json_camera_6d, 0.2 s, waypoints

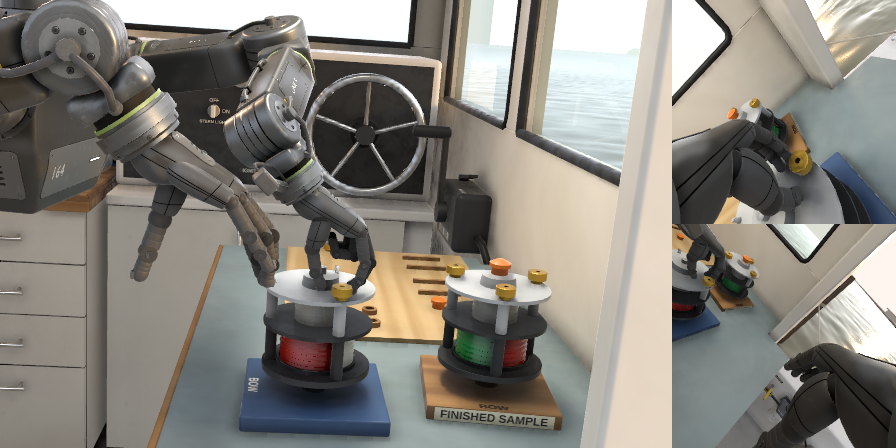R -109 37 673, -7 97 23, 97 1 24, 81, tips 13 -10 103, 18 89 104, 3 90 105, -11 90 102, -24 88 86. L 1 70 986, -6 97 22, -100 -5 -7, 24, tips 12 -21 104, 20 -58 105, 5 -57 105, -8 -33 56, -18 -32 50. Base. Camera 467, 7 -97 -23
{"right": {"position": [-0.109, 0.037, 0.673], "rotation": [-0.227, -0.241, 0.944, 0.971, 0.014, 0.237], "gripper": 0.081, "thumb": [0.013, -0.010, 0.103], "index": [0.018, 0.089, 0.104], "middle": [0.003, 0.090, 0.105], "ring": [-0.011, 0.090, 0.102], "little": [-0.024, 0.088, 0.086]}, "left": {"position": [0.001, 0.070, 0.986], "rotation": [0.054, 0.224, -0.973, -0.997, -0.047, -0.066], "gripper": 0.024, "thumb": [0.012, -0.021, 0.104], "index": [0.020, -0.058, 0.105], "middle": [0.005, -0.057, 0.105], "ring": [-0.008, -0.033, 0.056], "little": [-0.018, -0.032, 0.050]}, "base": [0.000, 0.000, 0.000]}

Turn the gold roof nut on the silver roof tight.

{"right": {"position": [-0.110, 0.039, 0.671], "rotation": [-0.226, -0.243, 0.943, 0.972, 0.013, 0.236], "gripper": 0.081, "thumb": [0.013, -0.010, 0.103], "index": [0.018, 0.089, 0.104], "middle": [0.003, 0.090, 0.105], "ring": [-0.011, 0.090, 0.102], "little": [-0.024, 0.088, 0.086]}, "left": {"position": [0.009, 0.079, 0.949], "rotation": [0.055, 0.230, -0.972, -0.996, -0.050, -0.068], "gripper": 0.023, "thumb": [0.012, -0.022, 0.104], "index": [0.020, -0.058, 0.105], "middle": [0.005, -0.058, 0.105], "ring": [-0.008, -0.033, 0.056], "little": [-0.018, -0.032, 0.050]}, "base": [0.000, 0.000, 0.001]}
